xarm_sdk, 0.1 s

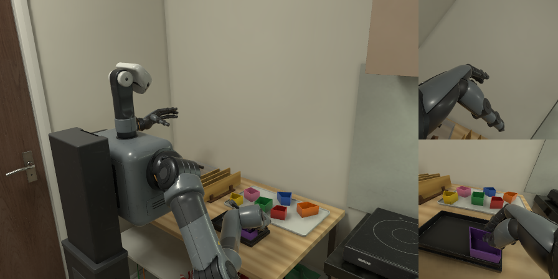R 430 -204 42, 13 50 -86, 99 -12 8, 0, tips 16 40 123, 24 53 125, 6 53 124, -14 43 56. L 521 341 388, 49 -87 -8, -84 -44 -32, 96, tips 17 13 122, 29 -106 123, 6 -107 125, -18 -107 121. Base. Camera -517 -899 795, 69 66 -31, 68 -73 -3
right.set_servo_cartesian([429.8, -204.2, 42.4, 174.7, -30.5, 85.9])
right.set_gripper_position(0)
right.move_thumb(16.4, 40.4, 122.9)
right.move_index(24.0, 53.0, 125.0)
right.move_middle(5.6, 52.8, 124.2)
right.move_ring(-13.6, 43.2, 56.1)
left.set_servo_cartesian([520.6, 340.7, 387.7, -104.2, -71.0, -137.1])
left.set_gripper_position(850)
left.move_thumb(16.8, 12.6, 122.0)
left.move_index(29.1, -105.9, 123.5)
left.move_middle(5.6, -106.9, 124.6)
left.move_ring(-18.0, -107.0, 121.0)
base.move(0.0, 0.0, 0.0)

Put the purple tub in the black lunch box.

right.set_servo_cartesian([428.9, -205.0, 38.7, 174.7, -30.5, 85.8])
right.set_gripper_position(2)
right.move_thumb(23.1, 73.4, 104.9)
right.move_index(22.0, 33.1, 115.6)
right.move_middle(5.6, 36.9, 114.6)
right.move_ring(-13.5, 43.3, 56.0)
left.set_servo_cartesian([520.5, 340.7, 387.8, -104.2, -70.9, -137.1])
